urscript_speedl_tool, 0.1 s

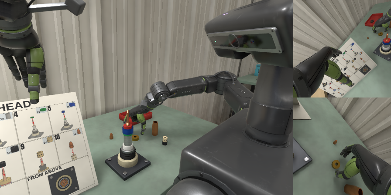R -40 384 711, 0 100 1, -89 0 46, 58, tips 15 10 124, 24 84 125, 6 83 125, -10 40 66, -22 39 59. L -239 111 376, -1 100 1, 42 1 -91, 96, tips 15 12 123, 21 -106 124, 4 -106 125, -13 -107 122, -28 -104 102. Base. Camera 429, 1 30 95, 100 -3 0

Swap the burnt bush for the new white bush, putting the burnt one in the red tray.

speedl(in_tool([0.008, -0.006, 0.080, 0.00, 0.00, 0.00]), a=5) # right
rq_move(117) # right
set_thumb([-0.001, 0.059, 0.000]) # right
set_index([0.000, -0.052, 0.000]) # right
set_middle([0.000, -0.051, 0.000]) # right
set_ring([0.000, 0.000, 0.000]) # right
set_little([0.000, 0.000, 0.000]) # right
speedl(in_tool([0.000, 0.000, 0.000, 0.00, 0.00, 0.00]), a=5) # left
rq_move(0) # left
set_thumb([0.000, 0.000, 0.000]) # left
set_index([0.000, 0.000, 0.000]) # left
set_middle([0.000, 0.000, 0.000]) # left
set_ring([0.000, 0.000, 0.000]) # left
set_little([0.000, 0.000, 0.000]) # left
set_base([0.000, 0.000, 0.00])
